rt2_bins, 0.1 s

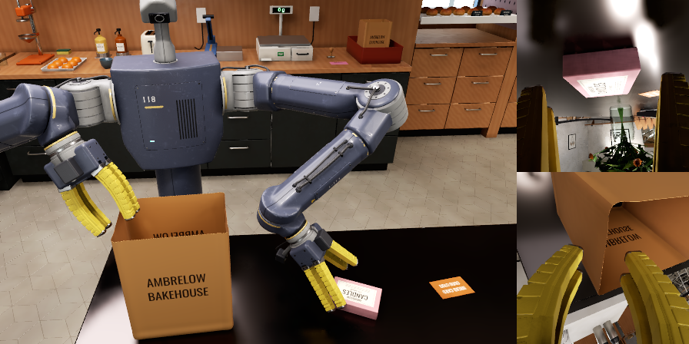R 547 -130 1207, 30 42 -86, 10 88 47, 45. L 611 331 986, 41 56 -72, -81 59 0, 110. Camera 1206 -18 1662, -84 21 -49, 24 97 0

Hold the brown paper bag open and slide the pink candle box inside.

0 128 128 126 128 128 128 152 128 128 127 128 128 128 0
